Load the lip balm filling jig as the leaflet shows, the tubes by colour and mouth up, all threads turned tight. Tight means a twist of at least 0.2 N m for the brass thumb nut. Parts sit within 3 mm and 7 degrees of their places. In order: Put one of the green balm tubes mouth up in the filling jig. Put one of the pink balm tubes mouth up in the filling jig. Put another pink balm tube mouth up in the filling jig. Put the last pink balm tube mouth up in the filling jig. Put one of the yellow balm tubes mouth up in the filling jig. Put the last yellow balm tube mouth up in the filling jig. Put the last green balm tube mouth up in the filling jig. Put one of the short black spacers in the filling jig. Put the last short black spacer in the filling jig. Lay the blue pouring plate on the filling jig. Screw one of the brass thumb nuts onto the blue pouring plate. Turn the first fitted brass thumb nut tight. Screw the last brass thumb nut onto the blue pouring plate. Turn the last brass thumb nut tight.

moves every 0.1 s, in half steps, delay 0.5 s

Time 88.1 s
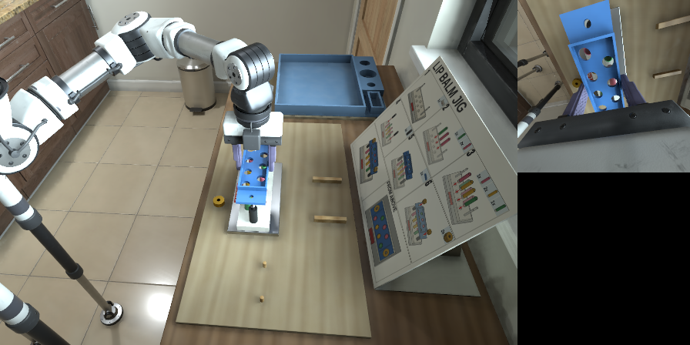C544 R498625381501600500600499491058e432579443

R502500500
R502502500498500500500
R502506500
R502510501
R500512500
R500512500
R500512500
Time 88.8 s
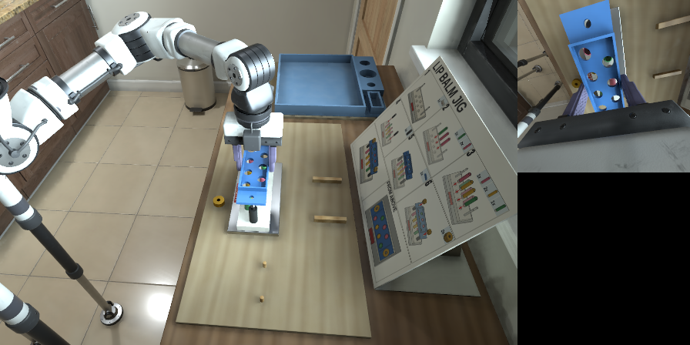C544 R498625381501600500600499491058e432579443

R500512500
R500510500
R500510500
R500510500
hold
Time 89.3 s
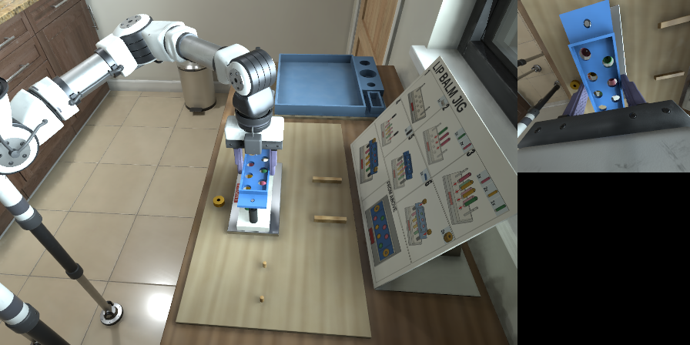C544 R498628381501600500600499491058e432580443

R502502500
R500502500
hold
hold
R498502500
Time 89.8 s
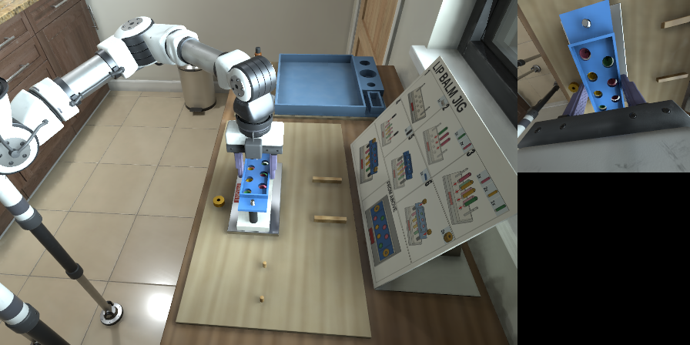C544 R498631381501600499600499491058e433582443

hold
R500504498
hold
R501502498
R502502500
hold
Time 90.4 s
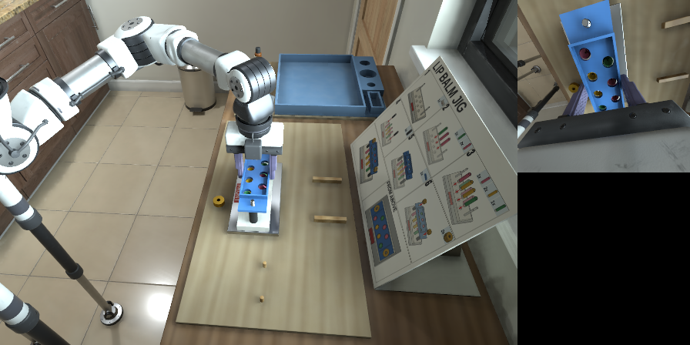C544 R498631381501600500600499491058e433582443

R500502500
R500502500
hold
hold
R500502500500500500514
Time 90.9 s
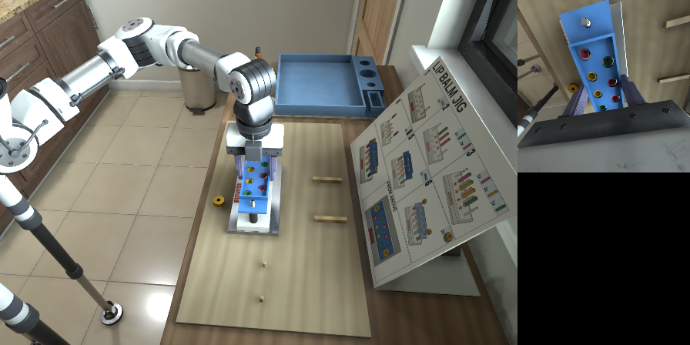C544 R498632381501600500600499491058e433582443

hold
hold
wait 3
R500490500
R500474500
R501460506500500500474
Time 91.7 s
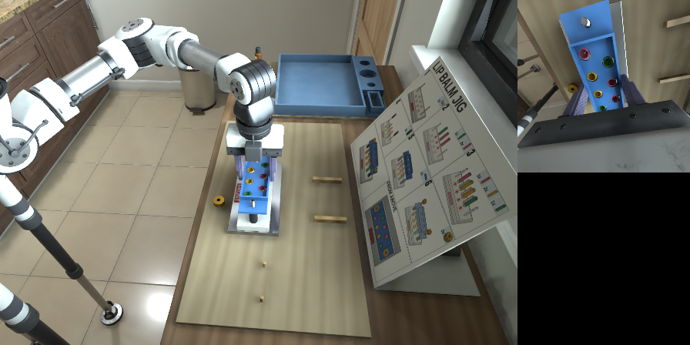C544 R498632381501600499600499491058e433583444

R502452516
R503458538500494500500
R506474566500484500500
R510488582500474500500e468502527
R510496582500468500500e473506523
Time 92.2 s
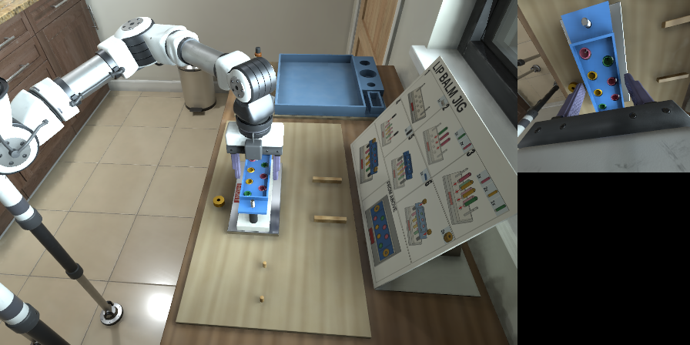C544 R498630381501600499600499491072e433581443

R508500574500464500500
R507500570500464500500
R507500570500464500500
R509504570500464500500
R509508570500464500500
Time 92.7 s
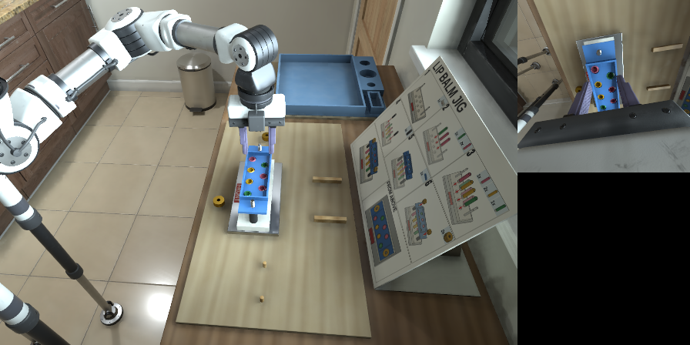C544 R500621393501600499600499501046e427578447

R507514570502464501500
R507520568502464501500
R507530562500464500500
R506544556500466500500
R506560548500470500500
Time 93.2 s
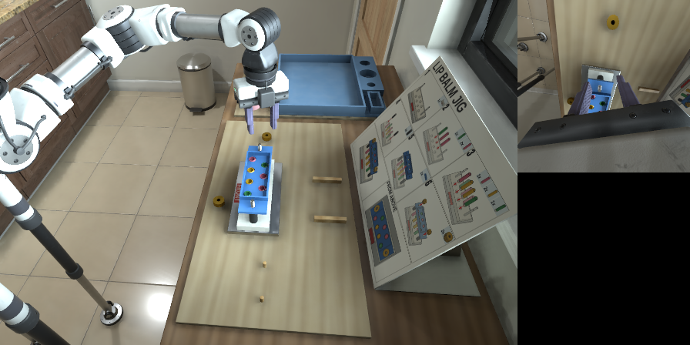C544 R502622412501600499594499533046e421578451

R504566534500480500500
R502560518500490500500
R501540506
R500518502
hold
